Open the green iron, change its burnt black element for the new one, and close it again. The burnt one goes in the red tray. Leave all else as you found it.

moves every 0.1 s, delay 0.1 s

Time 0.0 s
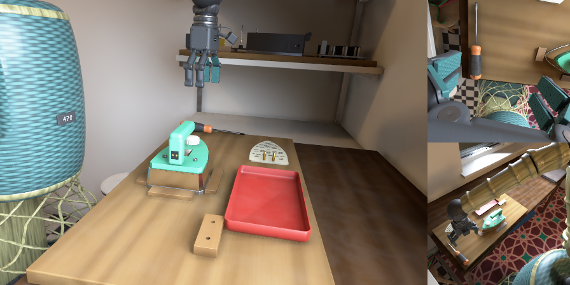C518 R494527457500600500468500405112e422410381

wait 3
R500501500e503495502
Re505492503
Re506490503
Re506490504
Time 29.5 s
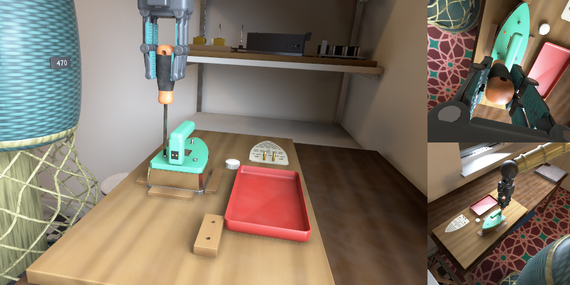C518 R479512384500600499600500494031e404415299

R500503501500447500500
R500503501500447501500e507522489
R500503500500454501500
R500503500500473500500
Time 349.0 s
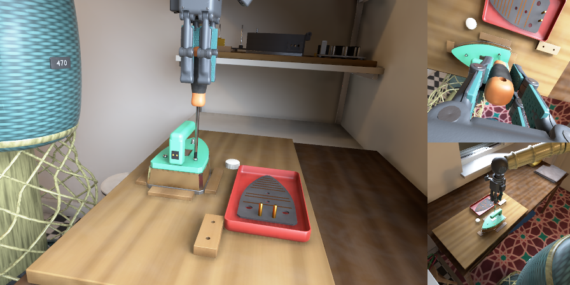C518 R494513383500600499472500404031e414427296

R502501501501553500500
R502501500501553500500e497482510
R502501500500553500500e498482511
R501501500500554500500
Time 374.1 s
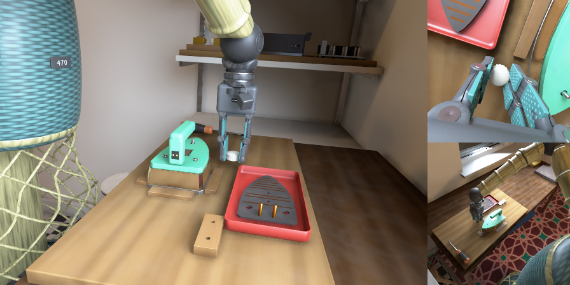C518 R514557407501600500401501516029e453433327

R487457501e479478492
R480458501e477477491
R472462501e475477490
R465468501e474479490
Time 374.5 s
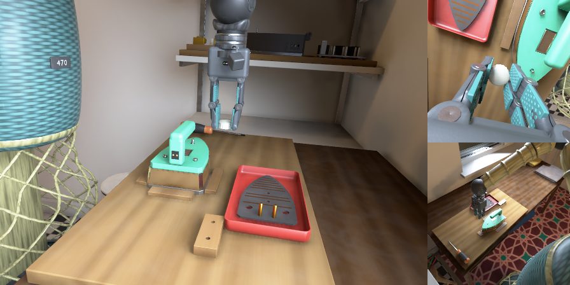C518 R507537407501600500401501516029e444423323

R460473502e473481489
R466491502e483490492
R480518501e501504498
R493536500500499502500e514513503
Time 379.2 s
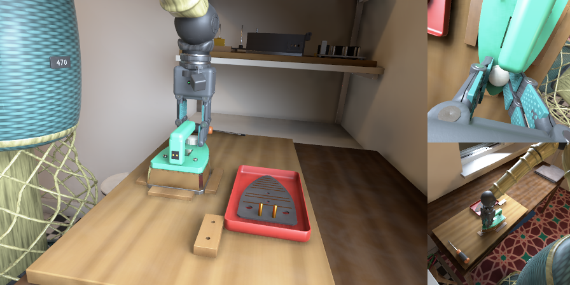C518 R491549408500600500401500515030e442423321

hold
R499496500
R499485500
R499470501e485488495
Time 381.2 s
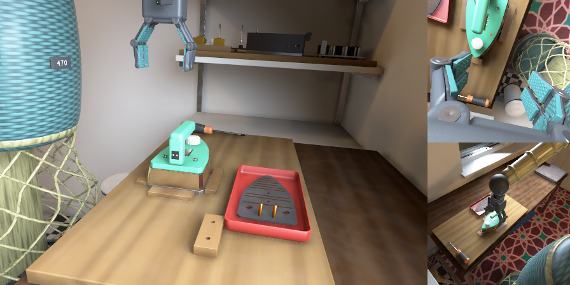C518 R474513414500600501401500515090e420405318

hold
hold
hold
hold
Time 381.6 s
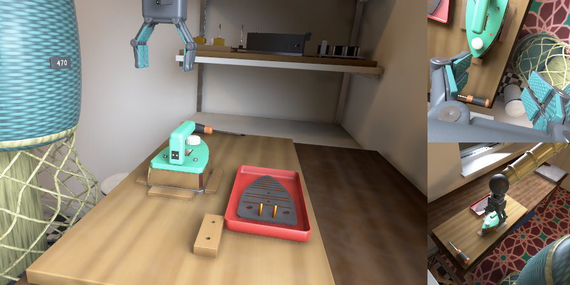C518 R474513414500600501401500515090e420405318

hold
hold
hold
hold
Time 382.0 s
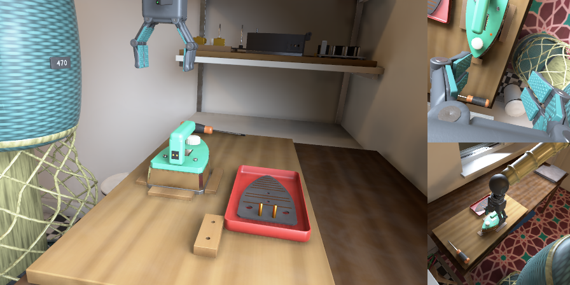C518 R474513414500600501401500515090e420405318

done
